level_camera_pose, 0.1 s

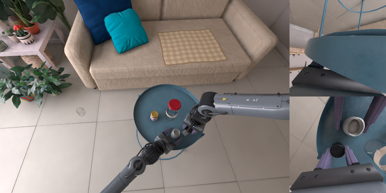R 251 743 243, 0 100 -1, -83 1 56, 43. L 172 767 217, 70 42 57, -63 0 77, 66. Base. Head -6 58. Camera 1299, 0 85 53, 100 0 0
R563686311500600499417501556043 L543692304570542557437500577066 B500500500 E500500

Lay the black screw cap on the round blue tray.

R563692311500600500417500556033 L541691303
